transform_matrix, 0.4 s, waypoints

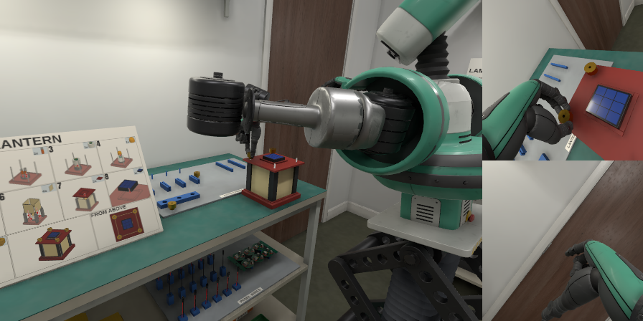R 563 -382 329, 65 0 -76, 76 -1 65, 72, tips 16 -12 123, 15 106 123, 6 44 74, -10 40 66, -21 39 59. L 495 129 160, -1 1 -100, -85 52 1, 18, tips 16 -30 124, 24 -63 125, 6 -64 125, -10 -40 63, -21 -39 56. Base. Camera -177 728 416, 74 -61 -30, -63 -78 4
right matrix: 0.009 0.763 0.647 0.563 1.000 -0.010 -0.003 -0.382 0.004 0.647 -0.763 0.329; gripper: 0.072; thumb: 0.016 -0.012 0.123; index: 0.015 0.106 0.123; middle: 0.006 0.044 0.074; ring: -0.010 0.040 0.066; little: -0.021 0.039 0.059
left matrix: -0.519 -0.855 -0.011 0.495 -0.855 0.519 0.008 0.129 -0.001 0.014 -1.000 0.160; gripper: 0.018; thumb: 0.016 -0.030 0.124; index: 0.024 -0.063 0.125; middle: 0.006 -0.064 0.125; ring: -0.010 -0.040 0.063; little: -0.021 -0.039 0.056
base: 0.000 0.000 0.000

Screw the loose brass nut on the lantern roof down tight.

right matrix: 0.010 0.762 0.647 0.564 1.000 -0.010 -0.003 -0.382 0.004 0.647 -0.762 0.330; thumb: 0.016 -0.011 0.123; index: 0.015 0.105 0.124; little: -0.021 0.038 0.060
left matrix: -0.967 -0.254 -0.003 0.496 -0.254 0.967 -0.004 0.130 0.004 -0.003 -1.000 0.162; gripper: 0.003; thumb: 0.016 -0.042 0.121; index: 0.023 -0.056 0.123; middle: 0.006 -0.057 0.123; ring: -0.010 -0.040 0.059; little: -0.021 -0.039 0.054
